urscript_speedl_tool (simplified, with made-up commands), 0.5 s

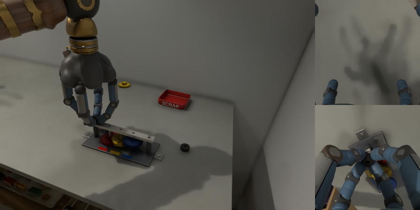R -157 299 436, 0 100 1, 100 0 -2, 18, tips 0 -18 179, 20 1 178, -1 19 179, -18 0 179. L -695 240 645, 63 69 -37, -21 -31 -93, 195, tips 0 110 179, 110 0 179, 0 -110 179, -110 0 179. Base. Camera 374, 3 50 87, 100 -6 0

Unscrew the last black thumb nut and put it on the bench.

right: speedl(in_tool([0.000, 0.001, 0.000, 0.01, 0.00, -1.81]), a=5)
right: rq_move(250)
right: set_thumb([0.000, 0.000, 0.000])
right: set_index([0.000, 0.000, 0.000])
right: set_middle([0.002, 0.000, -0.002])
right: set_ring([0.000, 0.000, 0.000])
left: speedl(in_tool([0.000, 0.000, 0.000, 0.00, 0.00, 0.00]), a=5)
left: rq_move(0)
left: set_thumb([0.000, 0.000, 0.000])
left: set_index([0.000, 0.000, 0.000])
left: set_middle([0.000, 0.000, 0.000])
left: set_ring([0.000, 0.000, 0.000])
set_base([0.000, 0.000, 0.000])
